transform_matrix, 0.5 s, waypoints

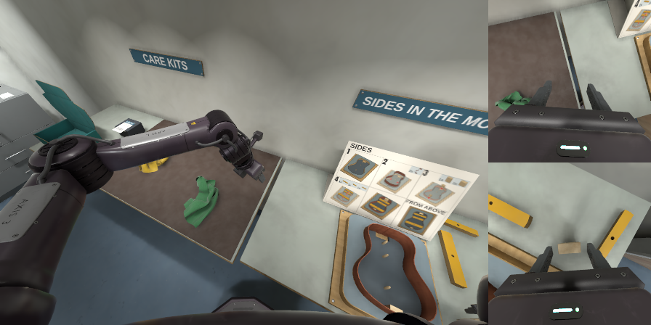R 103 -675 885, 3 -38 -92, -100 -6 0, 68. L 547 -56 1053, 30 -32 -90, -73 -68 0, 70. Base. Camera 135 -6 1560, 68 -2 -73, -3 -100 0
right matrix: 0.057 -0.998 0.028 0.103 -0.922 -0.064 -0.382 -0.675 0.383 -0.004 -0.924 0.885; gripper: 0.068
left matrix: 0.614 -0.730 0.300 0.547 -0.657 -0.683 -0.318 -0.056 0.437 -0.002 -0.899 1.053; gripper: 0.070
base: 0.000 0.000 0.000

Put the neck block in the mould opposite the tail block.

right matrix: 0.057 -0.998 0.027 0.103 -0.922 -0.063 -0.383 -0.674 0.384 -0.003 -0.923 0.876; gripper: 0.028
left matrix: 0.614 -0.730 0.301 0.547 -0.657 -0.683 -0.318 -0.056 0.438 -0.003 -0.899 1.053
